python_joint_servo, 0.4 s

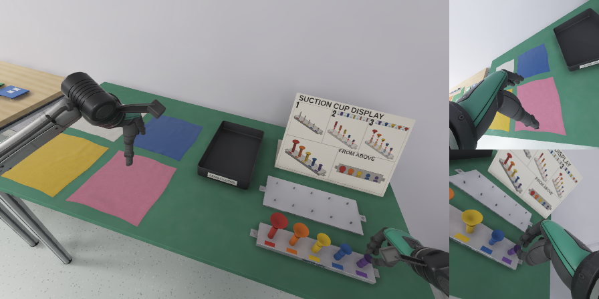R joints -27 54 41 130 46 -74 32, 405 -441 87, 6 -2 -100, 95 -32 7, 9, tips 15 32 124, 24 54 126, 6 57 125, -10 40 66, -21 39 60. L joints 91 43 -64 90 59 -84 42, 623 192 228, 0 0 -100, -100 -1 0, 96, tips 15 12 123, 21 -106 124, 4 -106 125, -13 -107 122, -28 -104 102. Torso joints 242. Base. Camera 191 21 619, 74 -11 -67, -4 -99 11
right.servo_j([-0.465, 0.944, 0.713, 2.272, 0.808, -1.292, 0.560])
right.gripper.move(0.009)
right.move_thumb(0.015, 0.032, 0.124)
right.move_index(0.024, 0.054, 0.126)
right.move_middle(0.006, 0.057, 0.125)
right.move_ring(-0.010, 0.040, 0.066)
right.move_little(-0.021, 0.039, 0.060)
left.servo_j([1.580, 0.749, -1.114, 1.566, 1.031, -1.462, 0.726])
left.gripper.move(0.096)
left.move_thumb(0.015, 0.012, 0.123)
left.move_index(0.021, -0.106, 0.124)
left.move_middle(0.004, -0.106, 0.125)
left.move_ring(-0.013, -0.107, 0.122)
left.move_little(-0.028, -0.104, 0.102)
torso.move(0.242)
base.move(0.000, 0.000, 0.000)

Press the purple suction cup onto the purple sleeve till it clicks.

right.gripper.move(0.000)
right.move_thumb(0.015, 0.038, 0.124)
right.move_index(0.024, 0.051, 0.125)
right.move_middle(0.006, 0.051, 0.125)
